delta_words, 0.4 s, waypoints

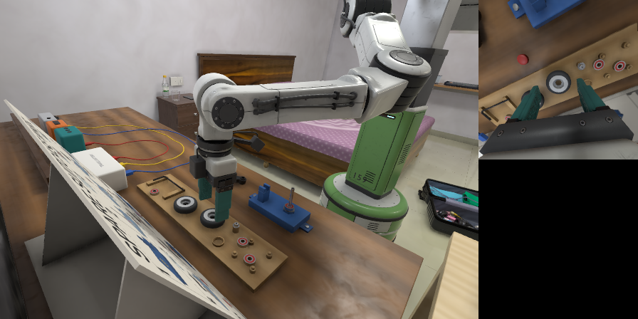R -34 314 423, 0 100 0, 51 0 -86, 71. Camera 370, 3 44 90, 100 -7 0

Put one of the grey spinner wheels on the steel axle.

R right 1 down 30 cw 2
